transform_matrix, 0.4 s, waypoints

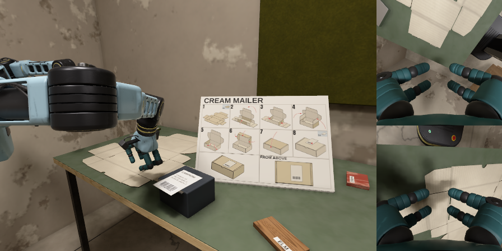R 426 -219 63, -4 34 -94, -12 93 34, 29, tips 19 -23 111, 19 22 112, -19 22 112, -19 -22 112. L 385 234 176, 10 6 -99, -85 -52 -12, 30, tips 19 23 110, 19 -23 112, -19 -23 112, -19 23 112. Base. Camera 90 -826 374, 66 71 -26, 73 -69 -4
right matrix: -0.992 -0.116 -0.041 0.426 -0.123 0.933 0.339 -0.219 -0.001 0.342 -0.940 0.063; gripper: 0.029; thumb: 0.019 -0.023 0.111; index: 0.019 0.022 0.112; middle: -0.019 0.022 0.112; ring: -0.019 -0.022 0.112
left matrix: 0.522 -0.847 0.101 0.385 -0.853 -0.518 0.064 0.234 -0.002 -0.120 -0.993 0.176; gripper: 0.030; thumb: 0.019 0.023 0.110; index: 0.019 -0.023 0.112; middle: -0.019 -0.023 0.112; ring: -0.019 0.023 0.112
base: 0.000 0.000 0.000

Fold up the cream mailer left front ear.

right matrix: -0.992 -0.115 -0.041 0.426 -0.122 0.933 0.338 -0.219 -0.001 0.341 -0.940 0.063; gripper: 0.039; thumb: 0.019 -0.028 0.112; index: 0.019 0.028 0.112; middle: -0.019 0.028 0.112; ring: -0.019 -0.028 0.112
left matrix: 0.194 -0.968 0.157 0.385 -0.981 -0.191 0.034 0.218 -0.002 -0.160 -0.987 0.159; gripper: 0.039; thumb: 0.019 0.028 0.112; index: 0.019 -0.028 0.112; middle: -0.019 -0.028 0.112; ring: -0.019 0.028 0.112
